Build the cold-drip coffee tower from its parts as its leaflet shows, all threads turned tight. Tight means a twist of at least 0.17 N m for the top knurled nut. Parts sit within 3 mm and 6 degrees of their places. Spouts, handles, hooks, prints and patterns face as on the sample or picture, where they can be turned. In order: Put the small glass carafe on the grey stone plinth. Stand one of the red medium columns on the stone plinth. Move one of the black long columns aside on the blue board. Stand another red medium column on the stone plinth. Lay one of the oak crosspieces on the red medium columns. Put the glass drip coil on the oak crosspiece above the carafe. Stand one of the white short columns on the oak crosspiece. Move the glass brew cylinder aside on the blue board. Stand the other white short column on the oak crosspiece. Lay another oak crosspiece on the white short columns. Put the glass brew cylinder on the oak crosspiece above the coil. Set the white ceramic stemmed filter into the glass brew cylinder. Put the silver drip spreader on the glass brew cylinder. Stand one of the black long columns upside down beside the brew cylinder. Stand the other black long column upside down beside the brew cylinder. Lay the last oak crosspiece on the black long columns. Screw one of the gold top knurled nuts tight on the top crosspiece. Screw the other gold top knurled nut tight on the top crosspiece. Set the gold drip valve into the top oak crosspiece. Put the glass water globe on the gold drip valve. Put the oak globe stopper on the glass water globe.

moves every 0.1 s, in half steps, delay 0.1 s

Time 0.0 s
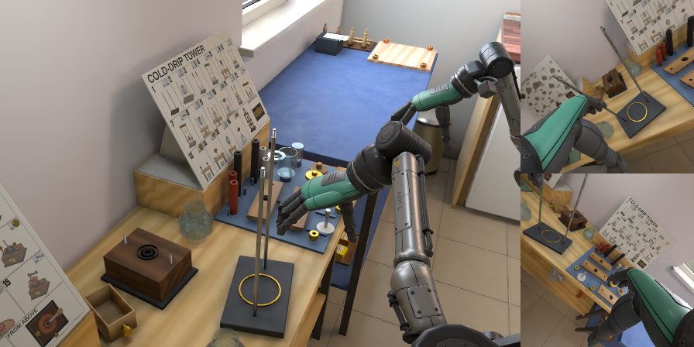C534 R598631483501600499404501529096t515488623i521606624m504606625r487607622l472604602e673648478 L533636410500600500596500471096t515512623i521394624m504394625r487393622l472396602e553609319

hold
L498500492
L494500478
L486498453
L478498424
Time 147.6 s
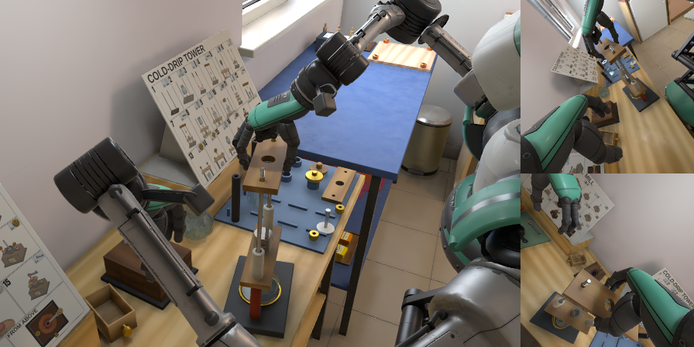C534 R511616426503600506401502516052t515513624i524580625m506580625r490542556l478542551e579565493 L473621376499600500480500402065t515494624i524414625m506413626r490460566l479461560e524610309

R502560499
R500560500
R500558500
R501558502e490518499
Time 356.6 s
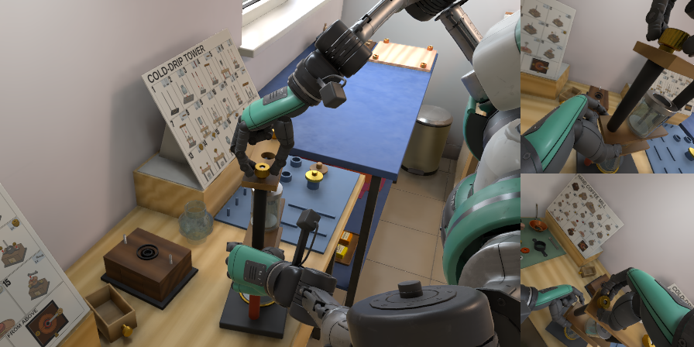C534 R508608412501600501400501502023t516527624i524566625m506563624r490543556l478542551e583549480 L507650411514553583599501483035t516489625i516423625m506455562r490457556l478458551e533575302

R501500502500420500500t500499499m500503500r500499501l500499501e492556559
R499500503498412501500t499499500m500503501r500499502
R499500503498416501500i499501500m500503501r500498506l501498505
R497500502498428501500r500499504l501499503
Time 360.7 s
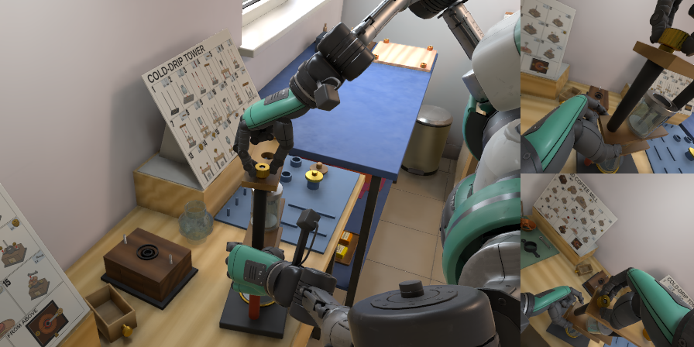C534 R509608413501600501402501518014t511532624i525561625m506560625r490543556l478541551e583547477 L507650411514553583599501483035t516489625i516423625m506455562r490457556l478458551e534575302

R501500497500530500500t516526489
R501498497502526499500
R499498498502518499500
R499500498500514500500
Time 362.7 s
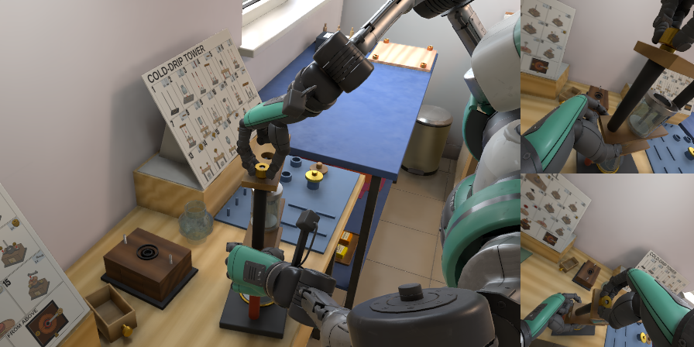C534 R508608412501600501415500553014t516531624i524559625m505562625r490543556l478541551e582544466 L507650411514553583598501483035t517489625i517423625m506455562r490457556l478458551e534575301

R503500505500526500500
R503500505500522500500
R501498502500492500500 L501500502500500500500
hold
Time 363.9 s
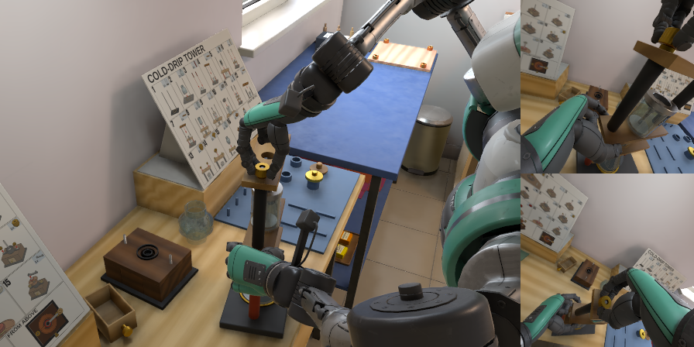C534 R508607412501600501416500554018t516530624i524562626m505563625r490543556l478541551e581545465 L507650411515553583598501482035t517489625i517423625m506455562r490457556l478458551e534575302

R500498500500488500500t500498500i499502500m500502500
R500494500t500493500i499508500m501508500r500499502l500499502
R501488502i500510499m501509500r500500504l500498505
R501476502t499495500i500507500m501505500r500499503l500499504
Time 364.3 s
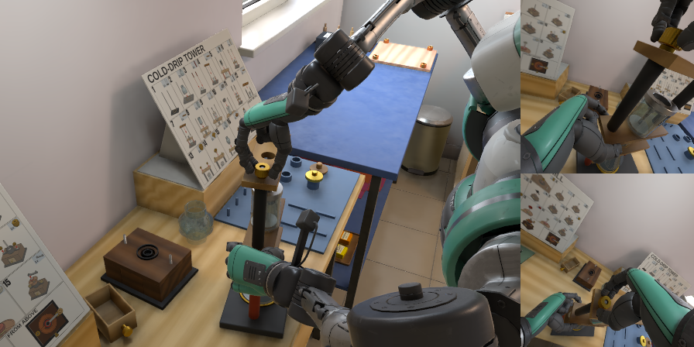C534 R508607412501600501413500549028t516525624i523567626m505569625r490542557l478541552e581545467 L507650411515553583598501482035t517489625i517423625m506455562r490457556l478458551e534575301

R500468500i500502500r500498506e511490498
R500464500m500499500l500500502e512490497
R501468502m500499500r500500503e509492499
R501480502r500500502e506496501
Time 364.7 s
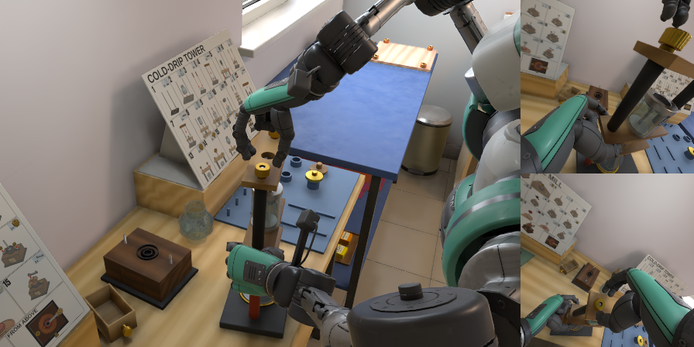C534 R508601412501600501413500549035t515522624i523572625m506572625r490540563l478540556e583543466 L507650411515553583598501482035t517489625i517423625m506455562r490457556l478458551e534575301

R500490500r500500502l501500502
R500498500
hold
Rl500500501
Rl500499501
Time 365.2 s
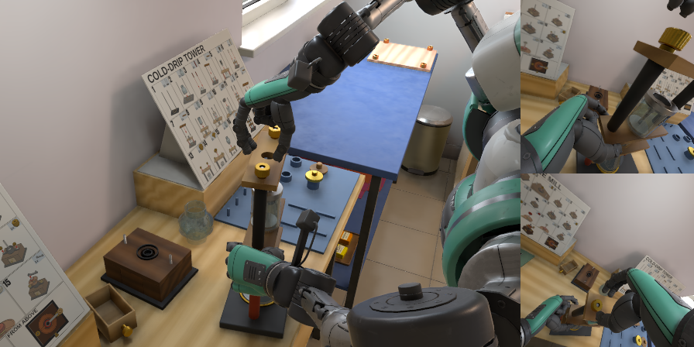C534 R508599412501600501413501549035t515522624i523572625m506571625r490541566l479540559e583543466 L507650411515553583598501482035t517489625i517423625m506455562r490457556l478458551e534575302

R501500502t500497500i500503500m500503500 Lt503474496i501525494
R504502510t500492500i500508500m500508500 Lt501491500i500509499
R504504521500498500500t500487500i500513500m500513500 Lt500501500i500499500
R507508545500494500500t500489500i500511500m500511500 Lt500501500i501499500
R512510568500492500500 L502500499t500501500i500498500
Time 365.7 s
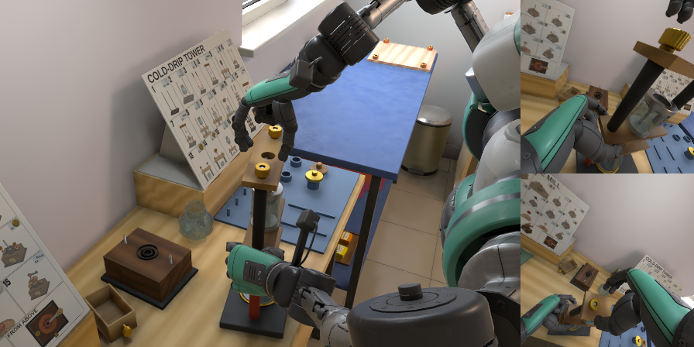C534 R509599415501600501412500548055t515512625i523582626m506582625r490541566l478539559e584543468 L507650411515553583598501482038t516491625i516421625m506455562r490457556l478458551e534575302

R517512588500488500500e539508582 Lt500502500i500498500
R522512599500482500500e551516593 L500498500t500505499i500495500m500501502r500501501l500501501
R525512607500478500500e560526599 L499498498t499508499i499489500m500501506r500501502l500500503
R525514607500476500500e564536599 L501500497t499506500i499491500m500502507r500502506l500501504
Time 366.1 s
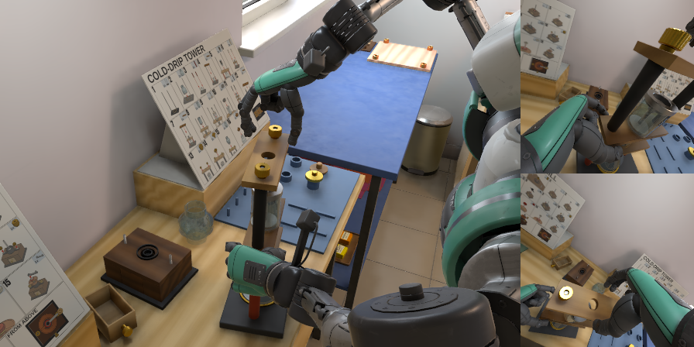C534 R513602433501600501408501539063t515508625i523586625m506586625r490541566l478539559e591545484 L507650411514553583598501483043t517494624i516416625m506456564r490457556l478459552e534575301

R525516607501476502500e567544592 L499498494t499503500m500501507r500501504l501503504
R525522604501476502500e567552585 L498498489t499500500m500500506r500501507l501502505
R527532599500474500500e568560578 L495498477500502500500r500501505
R528544591502472499500e567564569 L494496468t500499500r500501503
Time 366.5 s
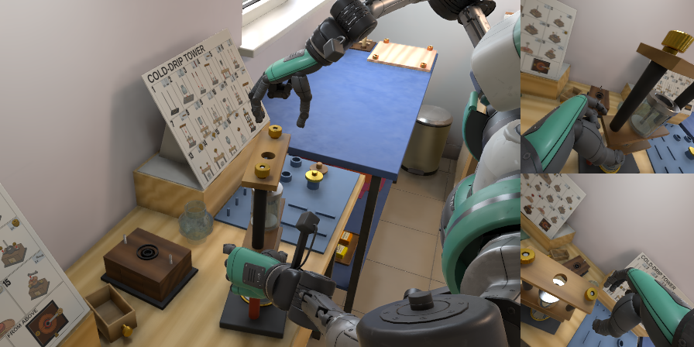C534 R518606455500600501402500522063t515508625i523586625m506586625r490541566l478539559e605554504 L507650409515553583598500482050t515498624i515409625m506457573r490459563l478461558e535575300

R531560584502472499500e566572560 L491496459500502500500r500500502l500500501
R533568579501472502500e567574550 L490496454500502500500r500500501
R533574576501470502500 L491498451500502500500
R532574577501470502500 L491498451
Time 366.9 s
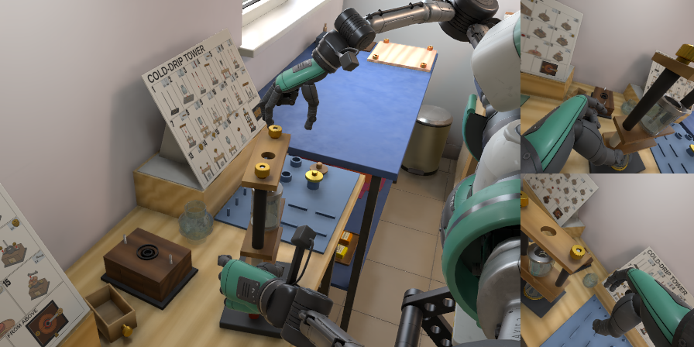C534 R524619472500600500400500501063t515508625i523586625m506586625r490541566l478539559e619569517 L505650400516553583598501481050t515498624i515409625m506457574r490460566l478461559e544578292

R532578577502470499500 L492502458
R533576576503470501500 L493502467m500500501
R533576576501470502500 L496500479
R533576576501472502500 L498498489
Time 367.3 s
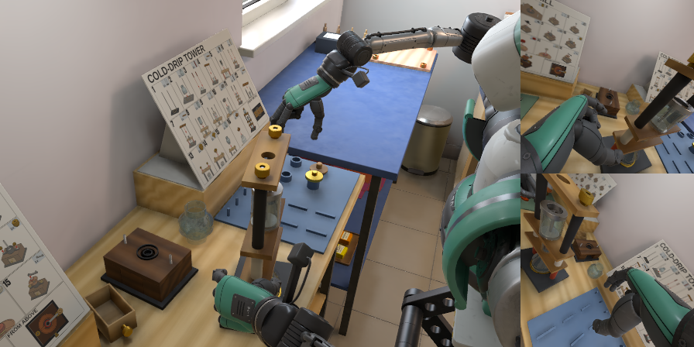C534 R531635487499600500402499479063t515508625i523586625m506586625r490541566l478539559e633584522 L503650392516553583598501481050t515498624i515409625m506457574r490460566l478461559e552580286

R532576577502472499500
R532576577502470499500 L499500498
R532576577501468502500
R533578576501470502500
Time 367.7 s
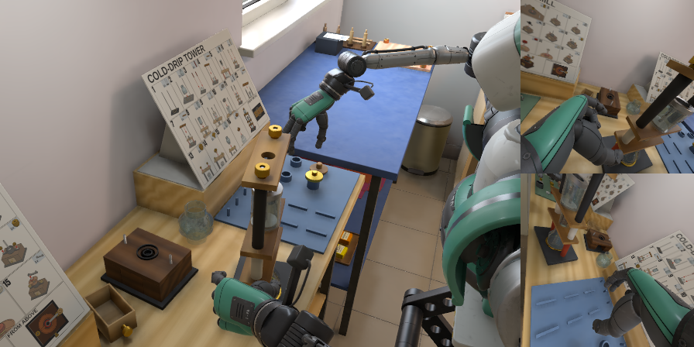C534 R537651503499600499409499459063t515508625i523586625m506586625r490541566l478539559e642594522 L503650391516553583598500481050t515498624i515409625m506457575r490460566l478461559e554580285

R533578576503470501500
R535576575503470501500
R532574574503470501500
R529574569502470499500
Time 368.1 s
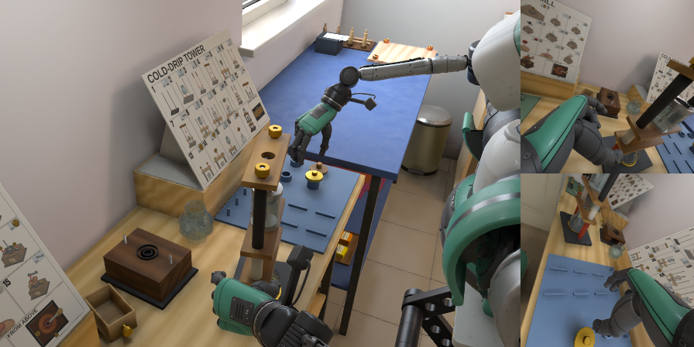C534 R544666518498600499420498440063t515508625i523586625m506586625r490541566l478539559e643598522 L503650391516553583598501481050t515498624i515409625m506457575r490460566l478461559e554580285

R524568558502474499500
R520558544501480502500 L500500500
R514542529501488502500
R507530515
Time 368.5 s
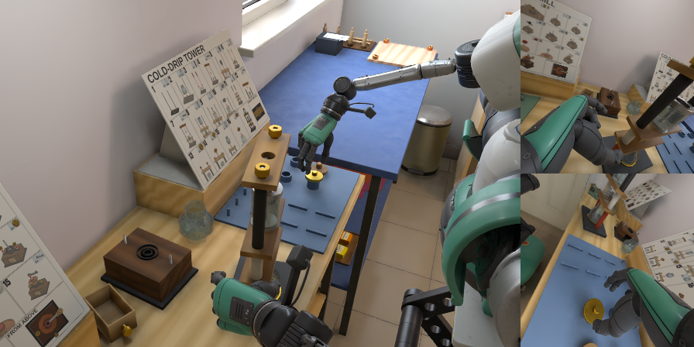C534 R549680529497600498431497428063t515508625i523586625m506586625r490541566l478539559e637599523 L503650392516553583598501481050t515498624i515409625m506457575r490460566l478461559e554580285

R503516505502498499500
R501506502
Re500506500
R500500500
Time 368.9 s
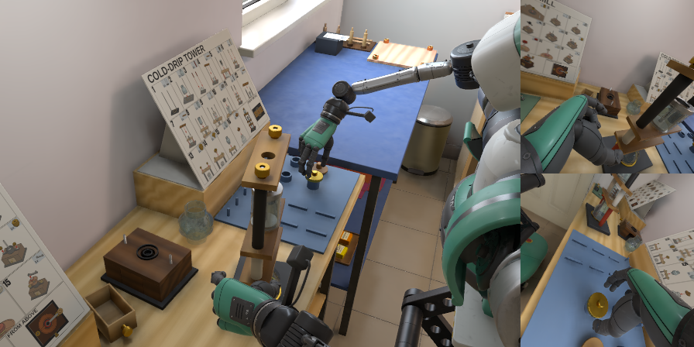C534 R550683531498600499432497427063t515508625i523586625m506586625r490541566l478539559e635600524 L503650391516553583598501481050t515498624i515409625m506457575r490460566l478461559e554580285

hold
hold
hold
R500504500
R500510500
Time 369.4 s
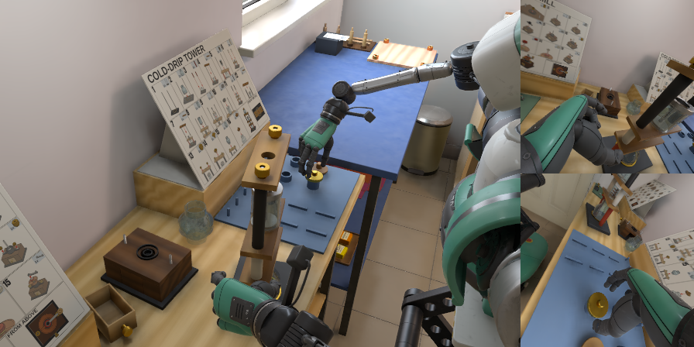C534 R550683531498600499432498427063t515508625i523586625m506586625r490541566l478539559e635601523 L503650391516553583598501481050t515498624i515409625m506457575r490460566l478461559e554580285

R500520500
R500524500
R500520500
R499512498
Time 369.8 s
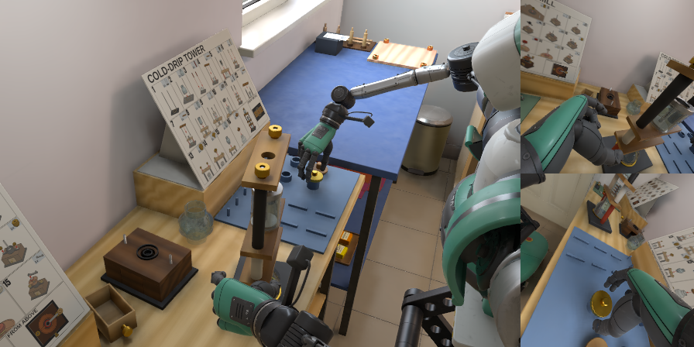C534 R550687531498600499432498427063t515508625i523586625m506586625r490541566l478539559e634602524 L503650391516553583598501481050t515498624i515409625m506457575r490460566l478461559e554580285

hold
R500500500
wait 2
R500502500t500503500i500497500m500497500
Rt500506500i500495500m500495500
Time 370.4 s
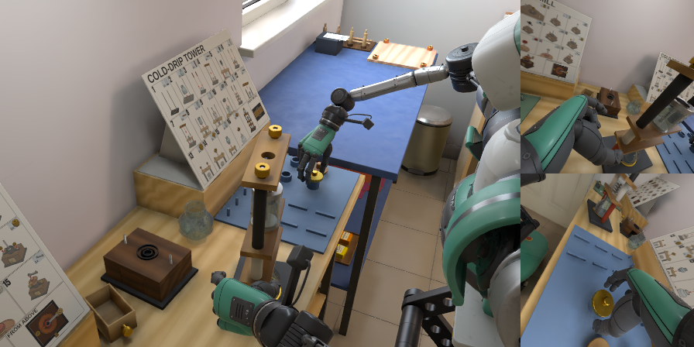C534 R549688531498600499432498427063t515508625i523586625m506586625r490541566l478539559e633602524 L503650391516553583598501481050t515498624i515409625m506457575r490460566l478461559e554580285

Rm500495500
R500500500t500504500i500495500m500495500
R500502500t500504500i500495500m500495500
Rt500504500i500495500m500495500
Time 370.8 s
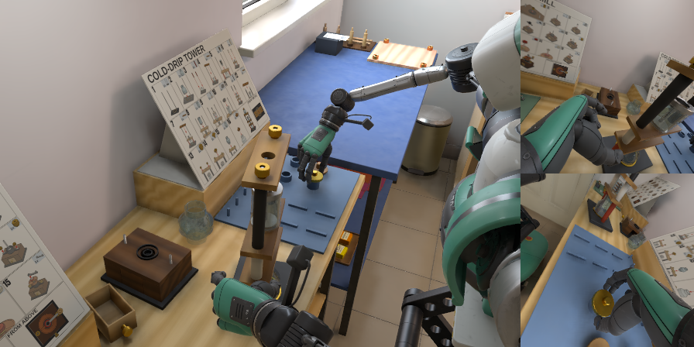C534 R549688531498600499432498427051t515514625i523579625m506579625r490541566l478539559e633602524 L503650391516553583598501481050t515498624i515409625m506457575r490460566l478461559e554580285

Rt500504500i500495500m500495500
Rt500500499i500499500m500499500
Rt500506499i500498499m500498499
Rt501512498i500495499m500496498r500500497l501500497
Rt501516498i499493499m500494498
R500494500r500500497
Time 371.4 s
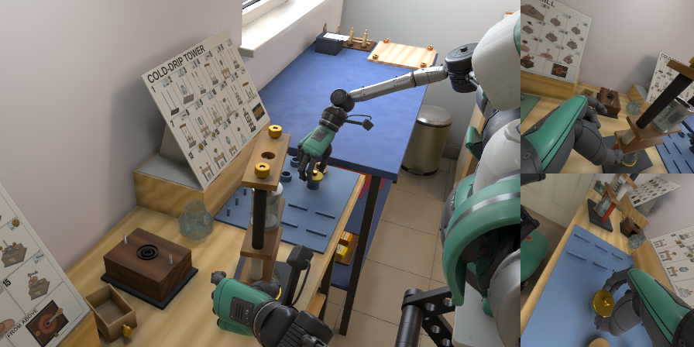C534 R549689531498600499432498427046t515515624i524577625m506576625r490541565l479539559e632602524 L503650391516553583598501481050t515498624i515409625m506457575r490460566l478461559e554580285

R500488500i499492499m500493499r500500497l501501497
R499476498
R499464498r500500497l500500498
R499452498r500500497l500500498
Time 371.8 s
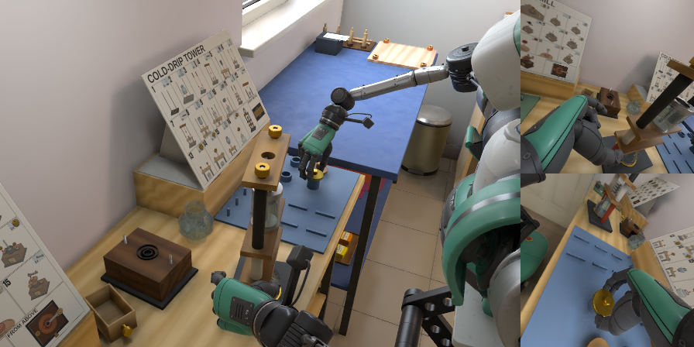C534 R549687531498600499432498427045t515516624i523577625m506576625r490541561l479540555e633602524 L503650392516553583598501481050t515498624i515409625m506457575r490460566l478461559e554580285

R500446493
R497440483500502500500
R493434469r500501498l500501499
R489424453500504500500
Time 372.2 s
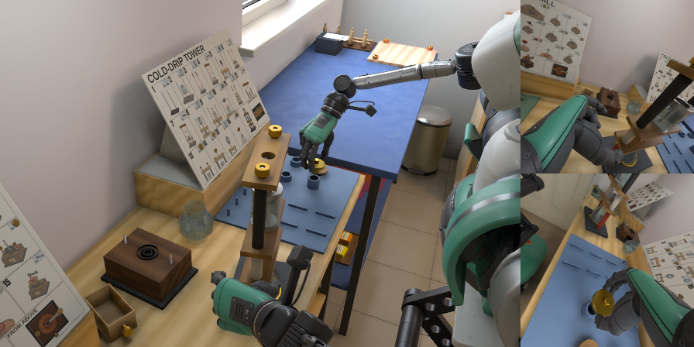C534 R549676529498600499431498427045t515516624i523577625m506576625r490540558l479540553e638600523 L503650392516553583598501481050t515498624i515409625m506457575r490460566l478461559e554580285

R487418437500504500500
R486414429500506500500r499501499l500501499
R484412425
R484412425497506499500
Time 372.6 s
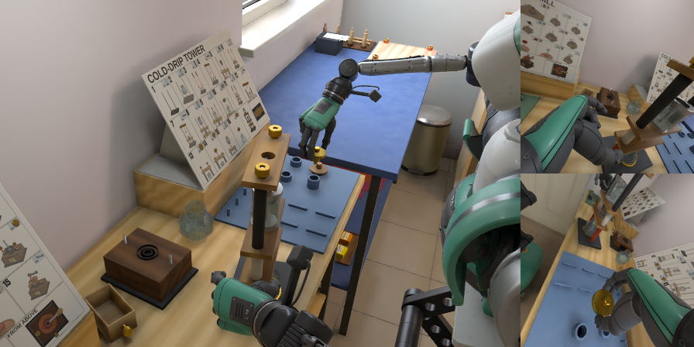C534 R547660517498600500429498429045t515516624i523577625m506576625r490541557l478541552e643599522 L503650392516553583598501481050t515498624i515409625m506457575r490460566l478461559e554581285

R483414423497506499500
R483416423500508500500
R483416421500512500500
R483420416497518499500e482476502 Le502500499
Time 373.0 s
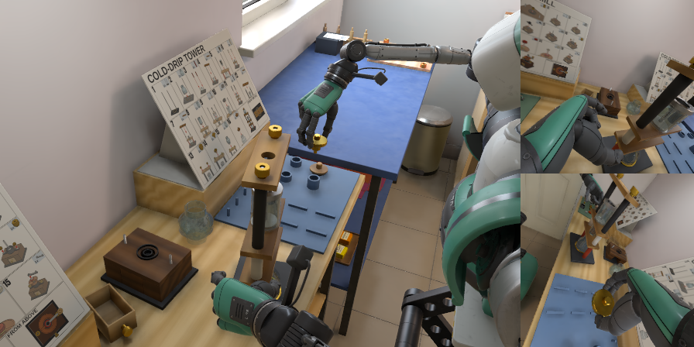C534 R543643502498600500426499433045t515516624i523577625m506576625r490542556l478541551e644596522 L503650392516553583598501481050t515498624i515409625m506457575r490460566l478461559e554580285

R481424413497522499500
R480426411499526498500
R479428409499530498500
R479428409498530501500
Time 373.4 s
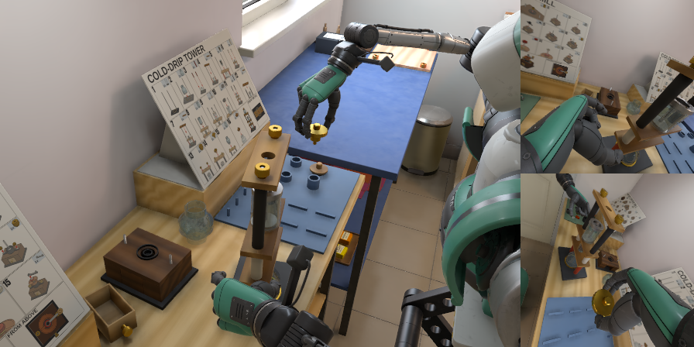C534 R540627484499600501417500445045t515516624i523577625m506576625r490542556l478541551e639591523 L503650391516553583598501481050t515498624i515409625m506457575r490460566l478461559e554581285

R479428409498530501500e445442492
R480428408497532499500e439434486
R478430408497532499500e434426478
R473436408497532499500e428422467
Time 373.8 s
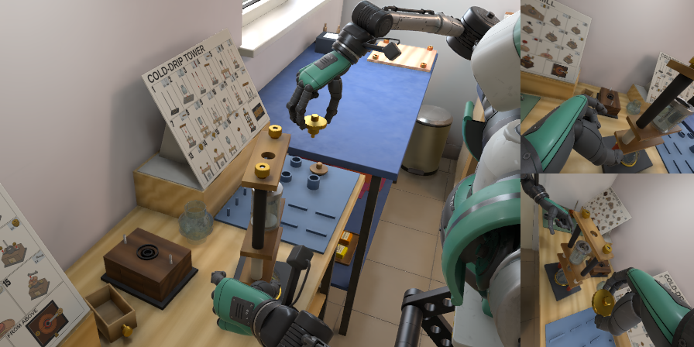C534 R535612466499600501406500465045t515516624i523577625m506576625r490542556l478541551e627580521 L503650392516553583598501481050t515498624i515409625m506457575r490460566l478461559e554581285

R465442411499532498500e422418454
R452454412499534498500e416420442
R441466414498536501500e413426429
R435478418498536501500e414434419
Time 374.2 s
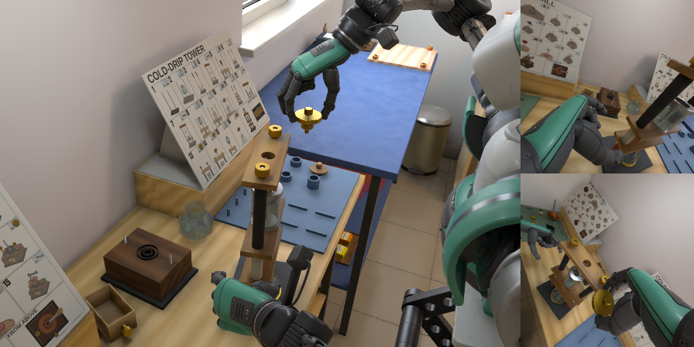C534 R528601448500600501401501487045t515516624i523577625m506576625r490542556l478541551e611563512 L503650391516553583598501481050t515498624i515409625m506457575r490460566l478461559e554581285

R434484425498536501500e421446415
R443496439500530500500e433464424
R457504454500522500500e451480441
R476508473498512501500e472490466
